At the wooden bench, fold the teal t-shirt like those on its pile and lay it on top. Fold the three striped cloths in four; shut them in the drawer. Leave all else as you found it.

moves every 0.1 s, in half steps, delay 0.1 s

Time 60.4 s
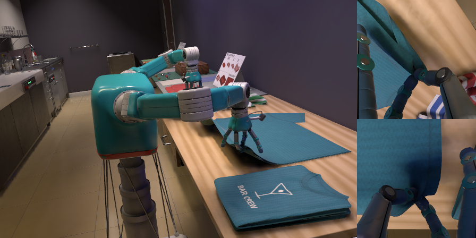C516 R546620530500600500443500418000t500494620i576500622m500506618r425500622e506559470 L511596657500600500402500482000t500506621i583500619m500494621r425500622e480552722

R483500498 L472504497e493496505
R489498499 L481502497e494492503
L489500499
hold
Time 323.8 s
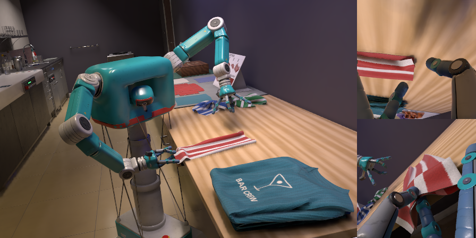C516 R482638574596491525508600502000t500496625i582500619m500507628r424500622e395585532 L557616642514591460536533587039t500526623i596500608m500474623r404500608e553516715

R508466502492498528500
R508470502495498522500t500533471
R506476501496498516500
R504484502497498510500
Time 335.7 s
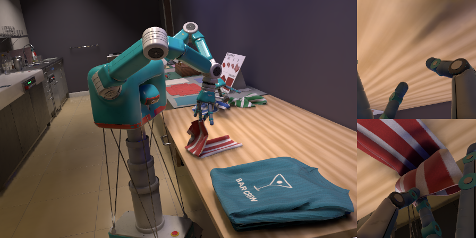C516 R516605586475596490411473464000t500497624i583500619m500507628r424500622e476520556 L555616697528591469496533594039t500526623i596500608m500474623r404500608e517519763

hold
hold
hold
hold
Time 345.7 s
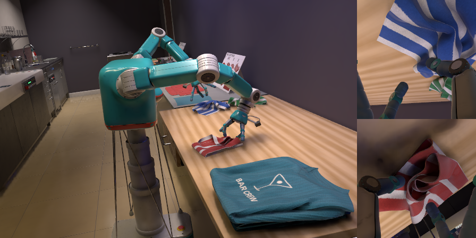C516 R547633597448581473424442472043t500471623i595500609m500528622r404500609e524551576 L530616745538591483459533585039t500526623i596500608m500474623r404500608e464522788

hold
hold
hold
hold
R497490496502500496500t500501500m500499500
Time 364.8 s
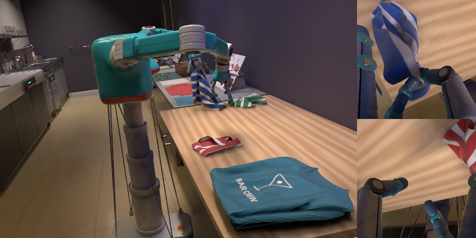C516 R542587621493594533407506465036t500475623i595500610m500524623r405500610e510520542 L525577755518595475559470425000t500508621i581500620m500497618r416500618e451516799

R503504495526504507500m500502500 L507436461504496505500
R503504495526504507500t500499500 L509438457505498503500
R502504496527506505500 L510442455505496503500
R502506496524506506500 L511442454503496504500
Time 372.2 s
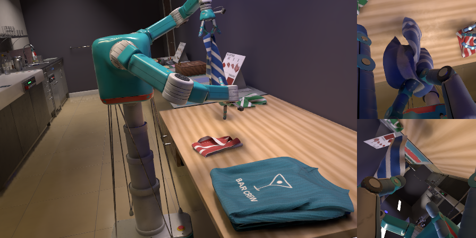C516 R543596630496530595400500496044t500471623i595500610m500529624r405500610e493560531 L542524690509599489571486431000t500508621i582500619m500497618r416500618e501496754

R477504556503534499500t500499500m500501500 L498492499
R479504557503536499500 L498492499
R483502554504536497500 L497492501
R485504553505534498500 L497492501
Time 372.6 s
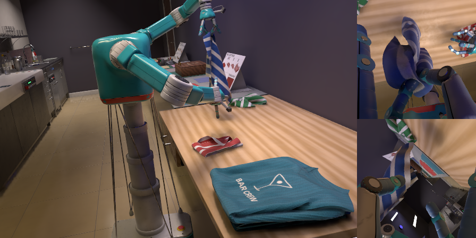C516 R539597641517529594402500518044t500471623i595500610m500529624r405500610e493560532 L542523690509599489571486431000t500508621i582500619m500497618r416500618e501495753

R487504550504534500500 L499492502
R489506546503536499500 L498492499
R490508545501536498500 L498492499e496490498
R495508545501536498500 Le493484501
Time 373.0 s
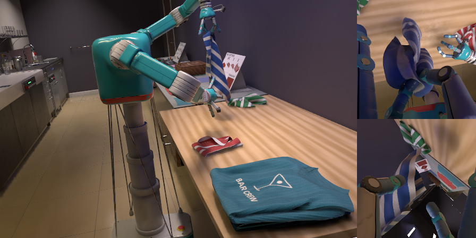C516 R536598653541526588409500542045t500470623i595500610m500529624r405500610e500560540 L542522690509599489571486431000t500508621i583500619m500497618r416500618e501495753

R498508542501536498500 L497492501
R503510542501536498500 L497492501
R505510541501536498500 L497492501
R509510539502536496500 L498492499
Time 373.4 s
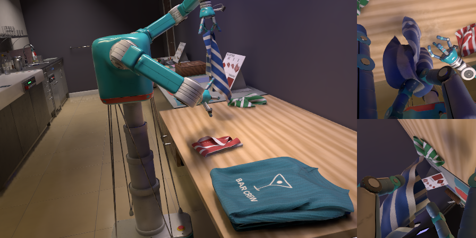C516 R536601663565524572426500567046t500470623i595500610m500530624r405500610e503570554 L542521690509599490571486431000t500508621i583500619m500497618r416500618e500492753

R512512538502534496500 L498492499
R513510536501532498500e491538577 L496492498
R511508531501528498500
R508504523501522498500 L497494501
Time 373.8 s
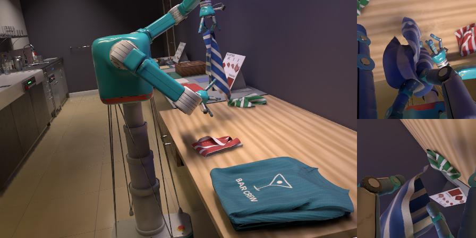C516 R539604671582522553445500584046t500470623i595500610m500530624r405500610e501580571 L542519690509599490571486431000t500508621i583500619m500497618r416500618e500492753

R507502513500516500500
R503500506 L498496499
hold
R498498499
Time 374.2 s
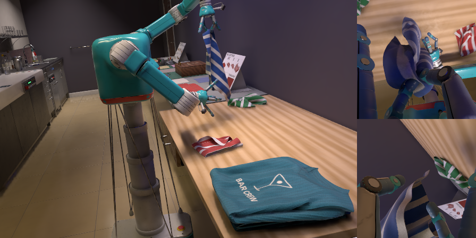C516 R541605675588521543456500590046t500470623i595500610m500530624r405500610e499584579 L542519690509599489571486431000t500508621i583500619m500497618r416500618e500492753

hold
hold
R502498505506502501500
R508500511512502502500t500501500m500499500
R514500516518504505500
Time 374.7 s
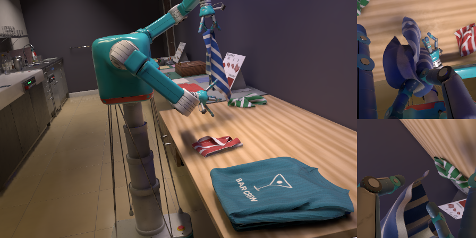C516 R541605675588521543456498590046t500470623i595500610m500530624r405500610e498584579 L542519690509599490571486431000t500508621i583500619m500497618r416500618e500492753

R520500517521504507500t500502499m500497499r499500499
R522500518523504508500t500501500m500499500r498500498
R522502518523504508500t500501500m500498500r499500499
R523502517518504505500t500504499i500500499m500494498r500500499
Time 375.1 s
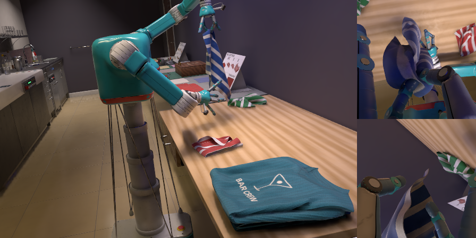C516 R546606679588518544459483590042t500472623i595500610m500528623r405500610e497586583 L542519690509599490571486431000t500508621i583500619m500497618r416500618e500492753

R523502517510502503500t500502500i501500499m500498500r499500499
R527502514505502503500t500503499m500495498
R525502513502500501500t500499500m500501500
R518502509t500500501i503500497m500501501r497500497
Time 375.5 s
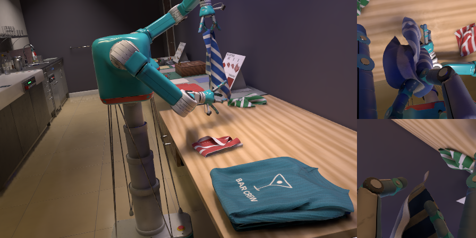C516 R551606682588517544462473588037t500475623i593500611m500525623r407500611e496586587 L542519690509599490571486431000t500508621i583500619m500497618r416500618e500492753

R511500506t500499501i503500497r497500497
hold
R500496500r498500498
hold
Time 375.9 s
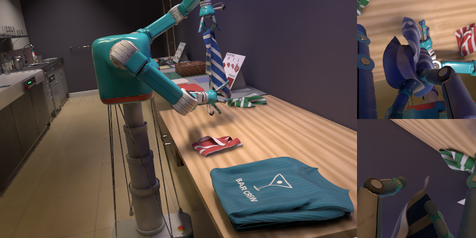C516 R554607684588517544462473588038t500474623i594500611m500526623r406500611e497586589 L542519690509599490571486431000t500508621i583500619m500497618r416500618e500492753

hold
R500498500t500503499i502500498m500496499r497500497
R504498502t500508497i501500499m500488496r498500498
R504498505t500503499i502500498m500497499r497500497
R504498505t500509497i501500499m500487495r498500498
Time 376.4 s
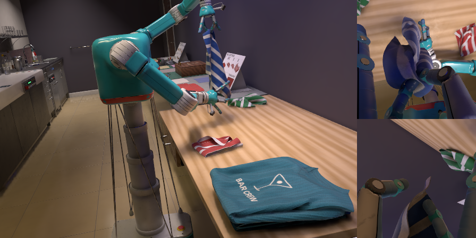C516 R555607684588517544461473588027t500479622i593500611m500519622r408500612e497586589 L542519690509599490571486431000t500508621i583500619m500497618r416500618e500492753

R504498502t500499502i503500497m500501502r496500496
R504498502t500501502m500499502
R504498502t500500502m500501503
R504498502t500504501m500498501
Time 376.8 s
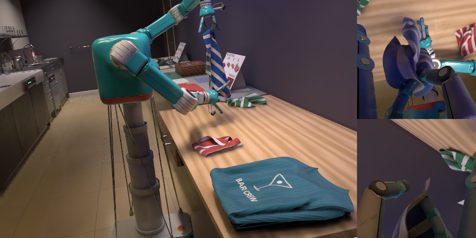C516 R556608685588517544461473588023t500480623i593500612m500517623r408500612e497585590 L542519690509599490571486431000t500508621i583500619m500497618r416500618e500492753

R502498501t500503499m500495498r496500497
R500498500t500510495i501500499m500485493r498500498
Rt500503498i503500497m500496498r497500497
Rt500508497i502500498m500490495r500500499
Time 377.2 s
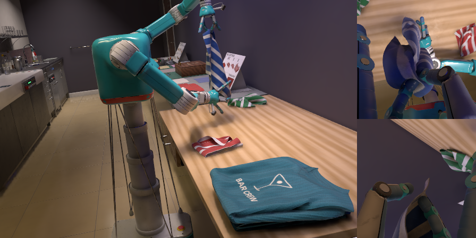C516 R557608685588517544462473588008t500488621i592500612m500509620r406500611e497585591 L542519690509599490571486431000t500508621i583500619m500497618r416500618e500492753

Rt500497502i504500496m500504503r498500498
Rt500505498i503500498m500491496r501500501
Rt500497503i505500496m500506504r498500499
Rt500502500i503500497m500498500r500500501
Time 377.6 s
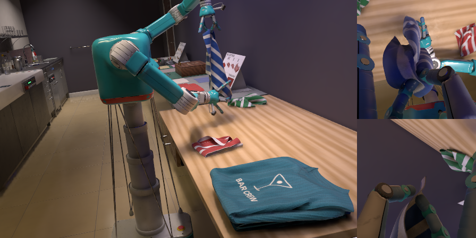C516 R557608685588517544461473588001t500490620i593500612m500505619r405500609e497585591 L542519690509599490571486431000t500508621i583500619m500497618r416500618e500492753

Rt500507496i499500501m500491494r504500504
Rt500517490i496500503m500478484
Rt500499503i503500497m500504504r499500499
Rt500501500i503500497m500497499r498500498
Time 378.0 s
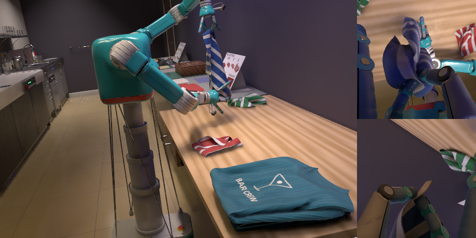C516 R557608685588517544461473588000t500493620i592500613m500505619r408500612e497585591 L542519690509599490571486431000t500508621i583500619m500497618r416500618e500492753

Rt500510494i498500501m500484490r500500499
Rt500521485i495500504m500471476r505500504
Rt500524481i495500504m500468469
Ri495500504r505500504
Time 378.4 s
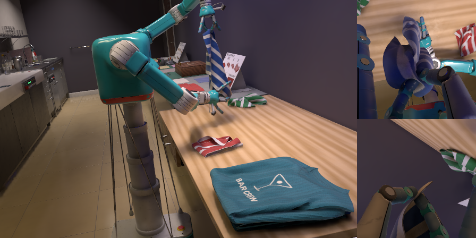C516 R557608685588518544462473588000t500493621i591500613m500504620r408500612e497585591 L542519690509599490571486431000t500508621i583500619m500497618r416500618e500492753

Rt500524480i494500504r506500504
Ri494500504r506500504
Ri494500504r506500504
Ri494500503r506500503
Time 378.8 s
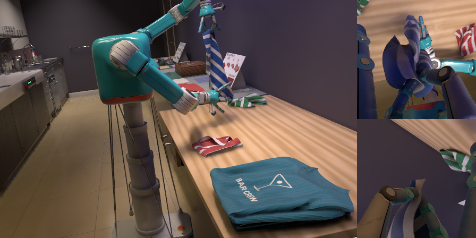C516 R557608685588517544461473588000t500494621i585500617m500504620r414500616e497585591 L542519690509599490571486431000t500508621i583500619m500497618r416500618e500492753

Ri494500503r505500503
Rr504500502
Ri495500502r505500502
Rr503500501
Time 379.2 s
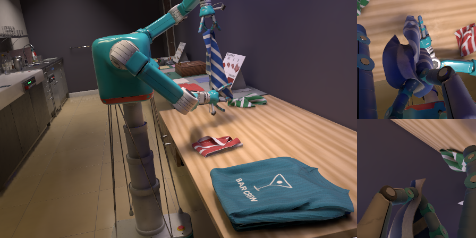C516 R557608685588517544462473588000t500494621i579500620m500504620r421500620e497585591 L542519690509599490571486431000t500508621i583500619m500497618r416500618e500492753

Rr503500501
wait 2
R500484491496496503500e516486483 L496498516
R501468480492492507500e528474465 L494500533498498499500
R504454471488488510500e536462449 L490502549496496500500
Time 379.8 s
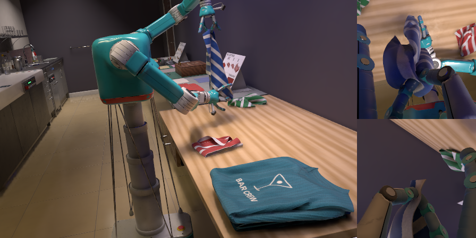C516 R557607684588519545461473588000t500494621i575500622m500504620r424500621e499584589 L542519691509599490571486431000t500508621i583500619m500497618r416500618e500492754

R504444466486484513500e542448441 L489504560494494499500
R504436462483482516500e549432438 L488506566494494499500
R503432461483480516500e548418439 L490510567494494499500
R501432464482478517500 L489512564491494500500
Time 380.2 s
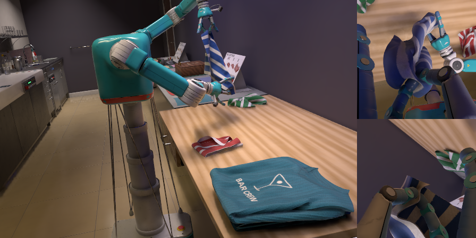C516 R558596677580532551453479586000t500494621i575500622m500504620r424500621e508573577 L540521704510598486573483434000t500508621i583500619m500497618r416500618e494495765

R502432467482478517500 L488514561491494500500
R499432472482480517500 L488516557494494499500
R496434478482480517500 L490516549494494499500
R495436484480478517500 L491516543493492501500
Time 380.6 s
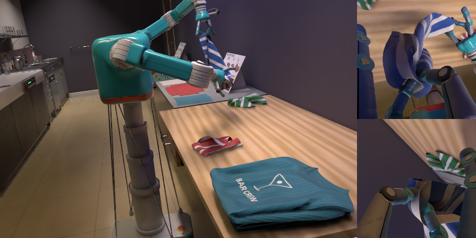C516 R558582670567548557443484580000t500494621i575500622m500504620r424500621e516552567 L538524717512597481576478439000t500508621i583500619m500497618r416500618e486499777

R495438488477476513500 L491518538491492500500
R493438492479476509500 L490522536490492502500
R490438493477476508500 L491526534490490502500
R489440492477476508500 L490530531492490503500
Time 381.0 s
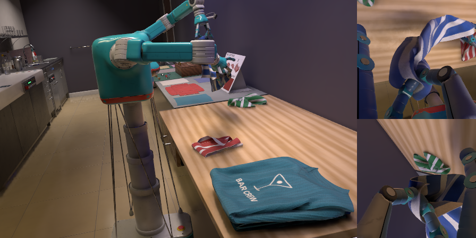C516 R557571667554561558432490573000t500494621i575500622m500504620r424500621e520530564 L537528725513596476579475444000t500508621i583500619m500497618r416500618e479502784

R489440492478476507500 L491534529492492503500e465510524
R488442493478476507500 L490536527490492502500
R487440495478474507500 L491536525490490502500
R486442497478474507500 L491538522490490502500
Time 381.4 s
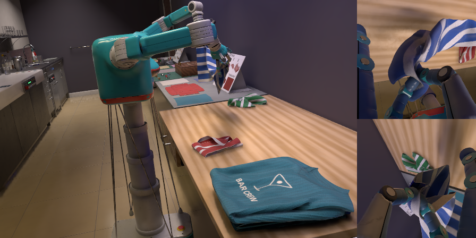C516 R555558666541573555421498561000t500494621i575500622m500504620r424500621e519514564 L535536731513595470583473451000t500508621i583500619m500497618r416500618e471505790

R486444497478476507500e495452522 L492538519490492502500
R488446498478476507500 L493538514489492503500
R488446498478474507500 L494538511489490503500
R489450499479474505500 L495538504489490503500
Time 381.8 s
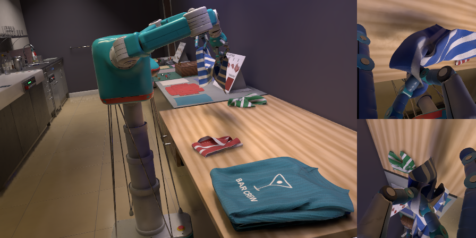C516 R552546665528583549411503546000t500494621i575500622m500504620r424500621e518504569 L534545736514592464586471459000t500508621i583500619m500497618r416500618e465508794

R490450502478474502500 L496536500487490502500
R490452506479472500500 L497536496486490504500m500528474
R488454510482472500500 L497536494484490505500
R490454515482474500500 L498536490484490505500
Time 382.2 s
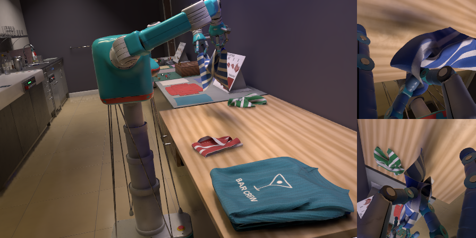C516 R549535665516591538403507524000t500494621i575500622m500504620r424500621e518498576 L533554736515589456590470470000t500508621i583500619m500497618r416500618e462511795

R491454518482474500500 L498536487485490503500
R488456523482472500500 L498538483483490502500
R488460523482472500500 L499538481484490505500
R488462523482474500500 L500536478484492505500
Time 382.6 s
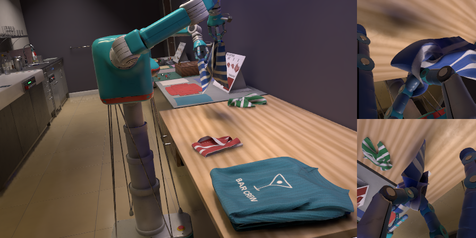C516 R547526668509596527400509503000t500493621i575500622m500504620r424500621e516493588 L533563733516583446593470480000t500508621i583500619m500497618r416500618e461515797

R491468522485478499500 L500530478487492502500
R491476518489484499500 L499522484490494502500
R492482511494490499500 L499514488493496501500
L499506493
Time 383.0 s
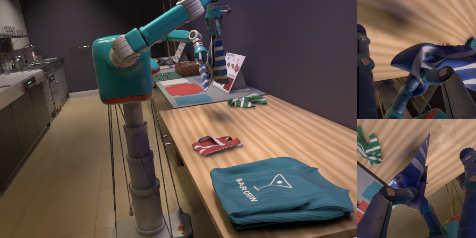C516 R545520673506598518401509485000t500494621i575500622m500504620r424500621e513490600 L534570729517578439595471489000t500508621i583500619m500497618r416500618e462519797

R500496500498498499500
hold
R497496501
hold
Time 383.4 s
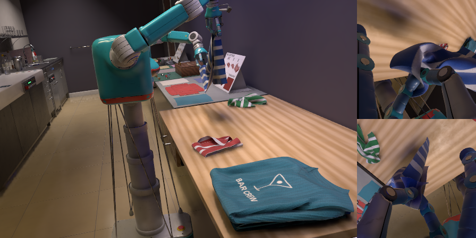C516 R545519673506599516402509483000t500494621i575500622m500504620r424500621e513489602 L534571728517577438595471490000t500508621i583500619m500497618r416500618e462520797

hold
Lt500478483i503500498m500526477r498500499
Lt500491492i504500497m500511490r496500497
Lt500511500i509500493m500487502r491500493
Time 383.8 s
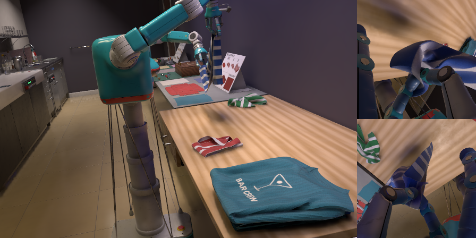C516 R545519673506599516402509483000t500494621i575500622m500504620r424500621e512489602 L534571728517577438595471490000t500508621i583500619m500497618r416500618e462520797

Lt500521502i508500494m500474505
Lt500523503i508500494m500470506r493500494
Lt500514502m500480504r494500495
Lt500505501i504500497m500492502
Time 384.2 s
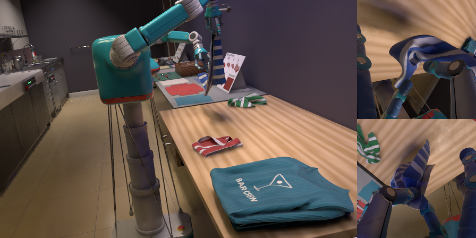C516 R545519673506599516402509483000t500494621i575500622m500504620r424500621e512489602 L534571728517577438595471490025t500521622i588500616m500483621r409500613e462520797

Li503500497m500499500
Lt500499500i503500497
Li503500497
hold
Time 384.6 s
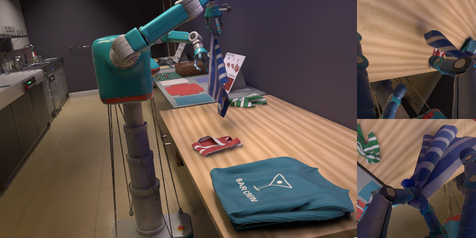C516 R545519673506599516402509483000t500494621i575500622m500504620r424500621e512489602 L534571728517577438595471490047t500531623i591500613m500470623r404500609e462520797

hold
L495504509495496502500
L492510519487492502500
L490516524480488503500
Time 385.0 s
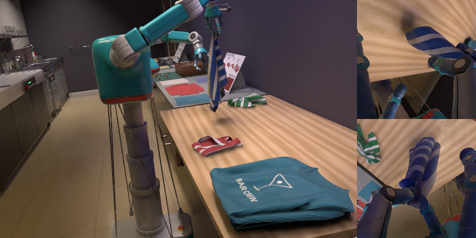C516 R545519673506599516402509483000t500494621i575500622m500504620r424500621e512489602 L534571728517577438595471490046t500530623i591500613m500471623r404500609e461520797

L486522527476486503500
L484526526473484504500
L484528521473482504500
L483530511473482504500
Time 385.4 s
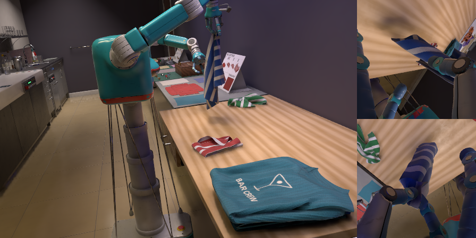C516 R545519673506599516402509483000t500494621i575500622m500504620r424500621e512489602 L531577734522565427596473506046t500530623i591500613m500471623r404500609e454523800

L482532504472482506500
L481534497473482508500
L481536492472482510500
L480538483472484510500
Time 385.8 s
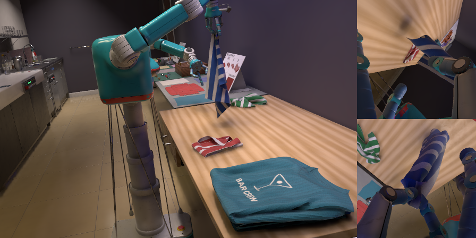C516 R545519673506599516402509483000t500494621i575500622m500504620r424500621e512489602 L528584735531551419595481524046t500530623i591500613m500471623r404500609e448528801

L476538476475484509500
L476534472477486508500
L480530474480488508500
L484522478486490506500
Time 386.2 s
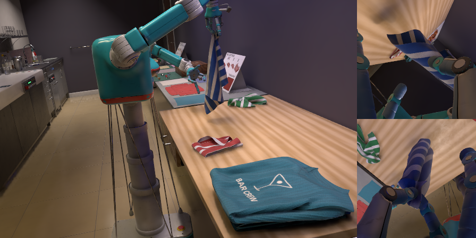C516 R545519673506599516402509483000t500494621i575500622m500504620r424500621e512489602 L523592731537537415592494538046t500530623i591500613m500471623r404500609e445537801

L491512484491494504500
L494504490
hold
hold
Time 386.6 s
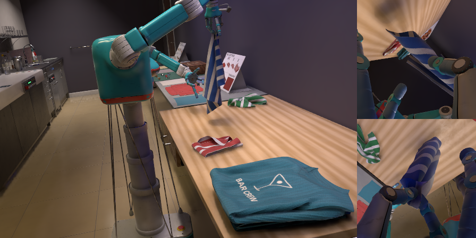C516 R545519673506599516402509483000t500494621i575500622m500504620r424500621e512489602 L521596727540532414590500543046t500530623i591500613m500471623r404500609e443542801

hold
hold
hold
hold
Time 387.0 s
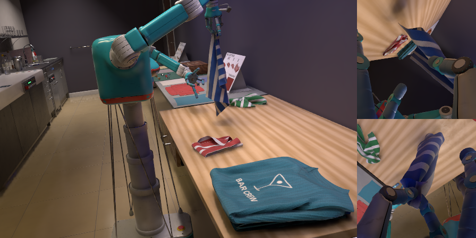C516 R545519673506599516402509483000t500494621i575500622m500504620r424500621e512489602 L521596727540532414591500542046t500530623i591500613m500471623r404500609e443542801

hold
hold
hold
hold
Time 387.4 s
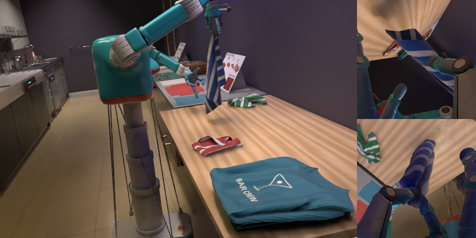C516 R545519673506599516402509483000t500494621i575500622m500504620r424500621e512489602 L521596727540532414591500542046t500530623i591500613m500471623r404500609e443542801

hold
hold
hold
hold
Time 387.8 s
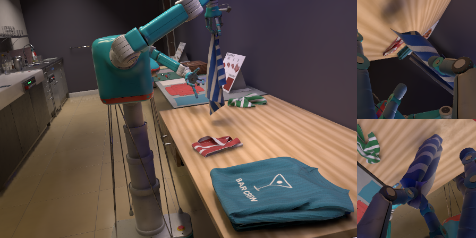C516 R545519673506599516402509483000t500494621i575500622m500504620r424500621e512489602 L521596727540532414591500542046t500530623i591500613m500471623r404500609e443542801

hold
hold
hold
hold
